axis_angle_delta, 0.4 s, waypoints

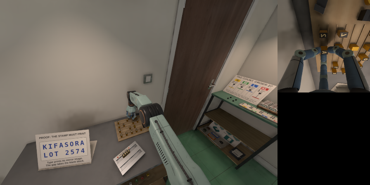R 684 17 48, 0 7 -100, -87 50 4, 14, tips 0 -16 146, 17 10 146, -8 4 145. Base. Camera 55 178 726, 80 -31 -52, -36 -93 0

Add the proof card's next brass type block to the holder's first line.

position: -3.9 1.2 2.4; rotation: -0.02 0.08 -1.00 22.5; gripper: 0.0; thumb: 0.0 0.9 -0.3; index: -0.9 -0.7 -0.5; middle: 0.7 -0.4 -0.4
base: 0.0 0.0 0.0
